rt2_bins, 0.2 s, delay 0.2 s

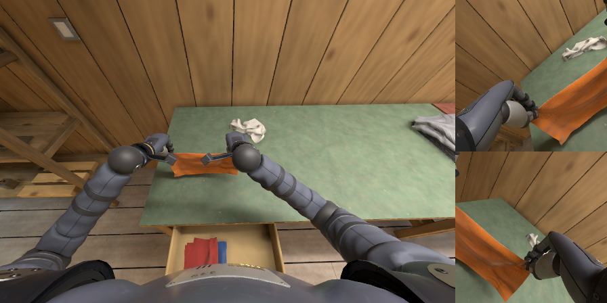R 497 -13 981, 26 3 -96, 96 13 26, 0, tips 14 39 124, 21 52 126, 5 50 125, -13 47 121, -28 49 110. L 492 226 981, 26 -2 -97, -96 8 -26, 0, tips 15 -38 125, 20 -51 126, 5 -50 124, -13 -47 122, -28 -49 109. Base. Head 0 52. Camera 126 0 1453, 62 0 -79, 0 -100 0

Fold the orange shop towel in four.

0 131 144 128 129 117 130 255 128 128 128 128 128 128 128 128 128 128 128 128 128 128 128 131 143 128 128 117 129 255 128 128 128 128 128 128 128 128 128 128 128 128 128 128 128 128 128 128 128 128
